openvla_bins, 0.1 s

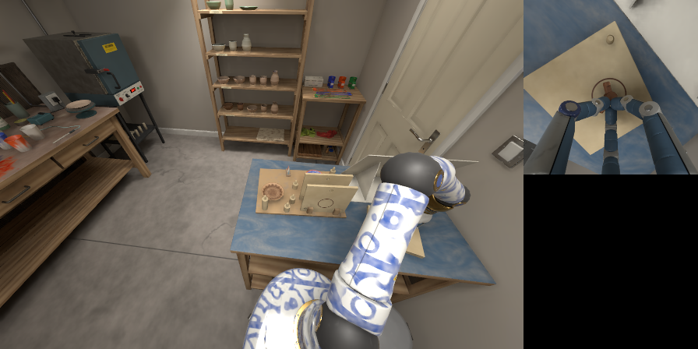R 578 193 737, 3 54 84, 99 -13 5, 2, tips 0 -9 144, 7 4 143, -8 5 143. Base. Camera 720, 0 -70 -71

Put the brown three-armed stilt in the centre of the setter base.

128 129 129 135 131 128 1 128 128 128 128 128 128 128 128 128 128 128 128
